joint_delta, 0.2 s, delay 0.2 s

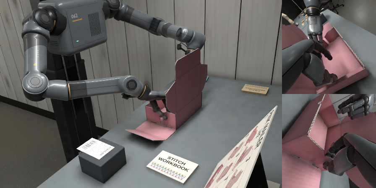R joints 27 42 -57 104 27 -33 -14, 577 -43 55, 49 -2 -87, 27 95 13, 7, tips 17 35 123, 24 57 124, 6 58 124, -14 58 122. L joints 38 50 -39 96 91 -73 -53, 552 150 113, -1 1 -100, 0 100 1, 25, tips 16 -18 124, 26 -75 125, 6 -44 73, -13 -41 64. Torso joints 693. Base. Camera 1089 -875 627, -55 72 -43, 81 58 -8

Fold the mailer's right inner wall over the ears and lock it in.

R502526509537514483506524t500488500i501512500m500513500r499514499 L483450461481452546504503t501502500i500498500m500500502r500500503 B500500500
